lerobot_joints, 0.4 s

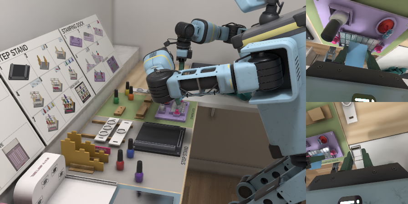R joints 110 37 -79 101 86 -97 45, 513 -171 122, -1 1 -100, 30 -95 -1, 29. L joints 100 15 -78 85 -81 97 -93, 437 9 59, -43 -13 -89, 29 -96 0, 53. Torso joints 393. Base. Camera -77 1273 622, 42 -82 -39, -88 -47 5
{"right_j1.pos": 110.1, "right_j2.pos": 37.3, "right_j3.pos": -78.5, "right_j4.pos": 100.8, "right_j5.pos": 85.7, "right_j6.pos": -97.5, "right_j7.pos": 45.3, "right_grip.pos": 26, "left_j1.pos": 99.8, "left_j2.pos": 14.7, "left_j3.pos": -78.3, "left_j4.pos": 84.5, "left_j5.pos": -81.2, "left_j6.pos": 97.0, "left_j7.pos": -92.8, "left_grip.pos": 48, "t1.pos": 392.9, "forward.pos": 0.0, "left.pos": 0.0, "turn_left.pos": 0.0}

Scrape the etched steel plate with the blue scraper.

{"right_j1.pos": 110.1, "right_j2.pos": 37.2, "right_j3.pos": -78.5, "right_j4.pos": 100.8, "right_j5.pos": 85.7, "right_j6.pos": -97.5, "right_j7.pos": 45.4, "right_grip.pos": 21, "left_j1.pos": 99.0, "left_j2.pos": 14.7, "left_j3.pos": -78.1, "left_j4.pos": 83.8, "left_j5.pos": -80.0, "left_j6.pos": 97.4, "left_j7.pos": -93.2, "left_grip.pos": 39, "t1.pos": 393.0, "forward.pos": -0.2, "left.pos": 0.2, "turn_left.pos": 0.0}
